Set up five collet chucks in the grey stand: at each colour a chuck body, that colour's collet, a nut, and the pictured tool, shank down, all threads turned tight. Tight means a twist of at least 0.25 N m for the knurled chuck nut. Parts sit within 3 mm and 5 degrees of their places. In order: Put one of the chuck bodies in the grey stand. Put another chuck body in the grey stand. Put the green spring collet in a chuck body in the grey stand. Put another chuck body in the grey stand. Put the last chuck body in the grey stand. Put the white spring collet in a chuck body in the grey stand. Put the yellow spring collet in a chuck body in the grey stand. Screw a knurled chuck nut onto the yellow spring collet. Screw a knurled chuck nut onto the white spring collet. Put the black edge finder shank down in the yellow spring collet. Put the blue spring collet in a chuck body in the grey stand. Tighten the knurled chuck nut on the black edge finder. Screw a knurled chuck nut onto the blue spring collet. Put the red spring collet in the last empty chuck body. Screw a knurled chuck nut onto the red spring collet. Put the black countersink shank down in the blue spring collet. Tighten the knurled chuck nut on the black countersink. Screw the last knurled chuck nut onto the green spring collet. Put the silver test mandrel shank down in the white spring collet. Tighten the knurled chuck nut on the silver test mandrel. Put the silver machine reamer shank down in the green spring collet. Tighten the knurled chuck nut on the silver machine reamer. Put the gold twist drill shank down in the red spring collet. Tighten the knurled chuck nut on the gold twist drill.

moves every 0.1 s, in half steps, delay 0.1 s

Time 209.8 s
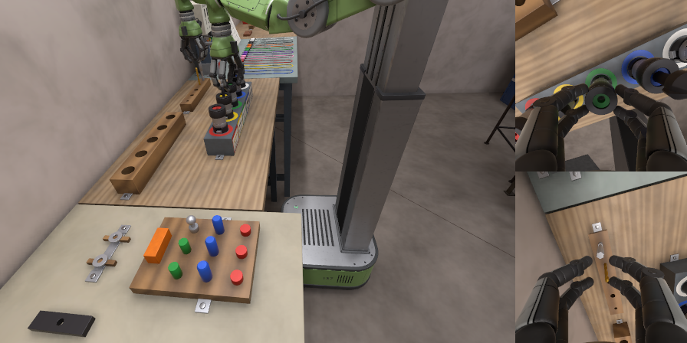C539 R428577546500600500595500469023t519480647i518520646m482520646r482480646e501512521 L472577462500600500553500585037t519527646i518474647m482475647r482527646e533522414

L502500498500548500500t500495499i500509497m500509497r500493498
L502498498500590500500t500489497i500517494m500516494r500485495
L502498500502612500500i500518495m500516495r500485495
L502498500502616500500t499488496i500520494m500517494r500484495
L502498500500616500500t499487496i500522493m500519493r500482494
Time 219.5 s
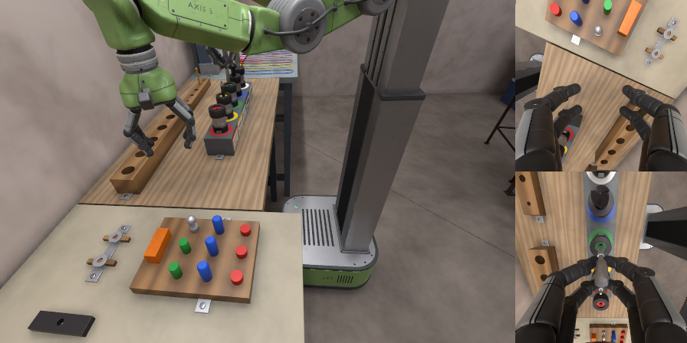C539 R472558457500600500600500492004t518491646i518510646m482507646r482495646e536521492 L451568360500600501404500472060t518538646i518462647m482462647r482538646e519524392

R502500502
R502502504500500498500
R502504504
R502506504
R502508502
R502510502
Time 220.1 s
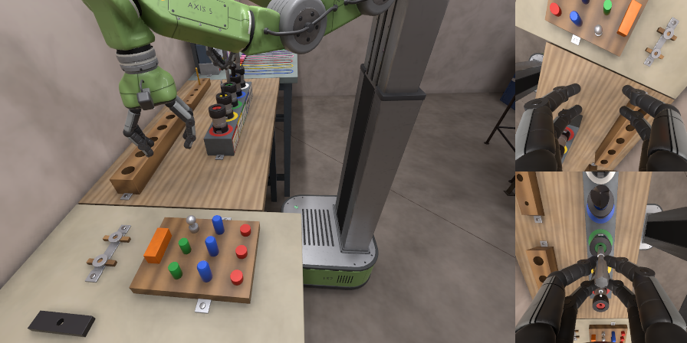C539 R472559457501600500600499492004t518491646i518510646m482507646r482495646e535522492 L451568360500600501404500472060t518538646i518462647m482462647r482538646e519524392

R502510502
R502508502
R502508502
R502508502
R502510502
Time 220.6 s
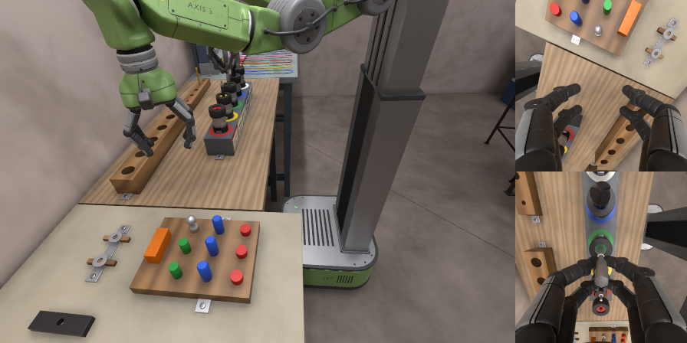C539 R471562457501600500600499492004t518491646i518510646m482507646r482495646e535524492 L451568360500600501404500472060t518538646i518462647m482462647r482538646e519524392

R502510502e500502500
R502506502e500498500
R504504502e500498500
Re498500500
hold
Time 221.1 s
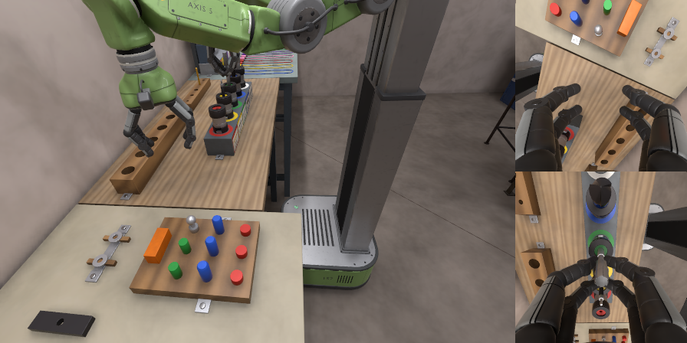C539 R471564457501600500600499492004t518491646i518510646m482507646r482495646e536525492 L451568360500600501404500472060t518538646i518462647m482462647r482538646e519523392

hold
R502512502
R502526502e502512502
R502532502e504510502
R502530502t500507497i500491496m500491496r500509496e504508502
Rt500502499i500497499m500497499r500503499
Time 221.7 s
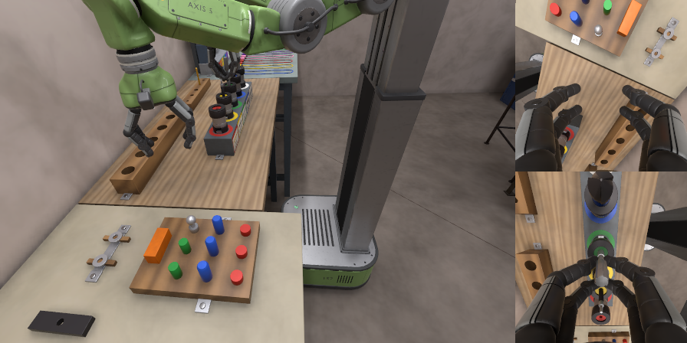C539 R471568457501600500600499492004t518491646i518510646m482507646r482495646e536527493 L451568360500600501404500472060t518538646i518462647m482462647r482538646e519523392

Rt500499500i500501500m500501500r500499500
Ri500501500m500501500r500499500
R504498504500492500500t500498500i500502500m500502500r500498500
R510502505500458500500t500498500i500502500m500502500r500498500
R515504509500420500500t500494500i500505500m500507500r500493500
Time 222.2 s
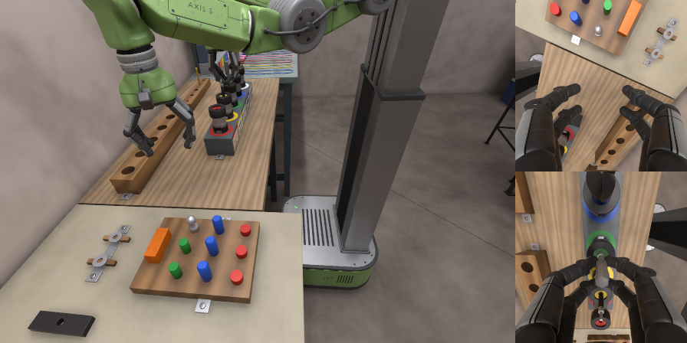C539 R472571457501600500600499494008t518489647i518513647m482509646r482493646e537527493 L451568360500600501404500472060t518538646i518462647m482462647r482538646e519524392

R513506513500398500500t500489500i500510500m500512500r500486500
R507506518498394502500t500485500i500515500m500517500r500481500
R503508518498394502500t500486500i500515500m500517500r500482500e510498507
R499506518500394502500i500510500e504506506
R495506512500394502500r500493500e498502502
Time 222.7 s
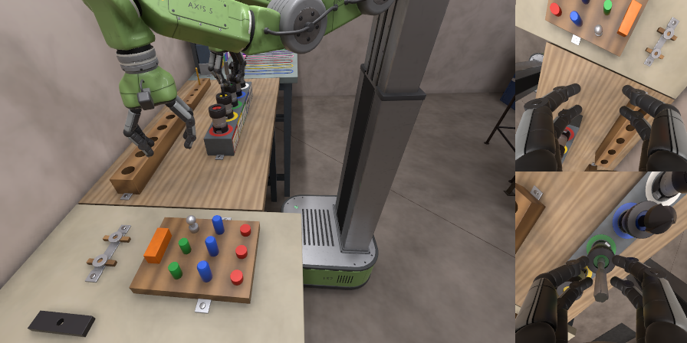C539 R473572461500600500571500570037t518473647i518526647m482525646r482476647e541525495 L451568360500600501404500472060t518538646i518462647m482462647r482538646e519524392

R494508506500394500500e496502500
R498512504500392500500e498500500
R502516502500392500500e502502502
R502516502500394502500e502504502
R502514502500400502500t500503500i500497500m500498500r500503500e502504502
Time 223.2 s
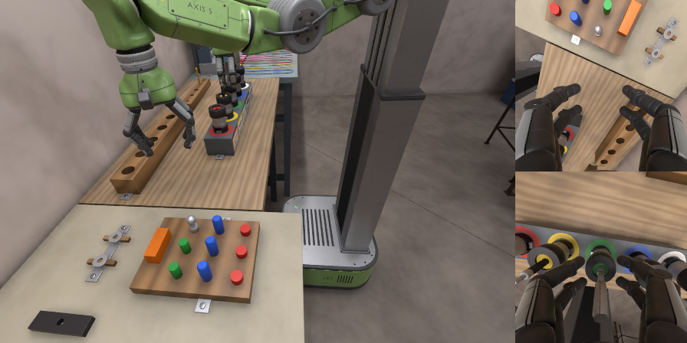C539 R472576462500600500474500597046t518469647i518531647m482531646r482469646e541526496 L451568360500600501404500472060t518538646i518462647m482462647r482538646e519524392

R502506502500434500500t500505500i500494500m500495500r500505500
R502500502500472500500t500505500
Rt500505500i500494500m500495500r500505500
Rt500501500i500495500m500496500r500505500
Ri500498499m500499500r500501500
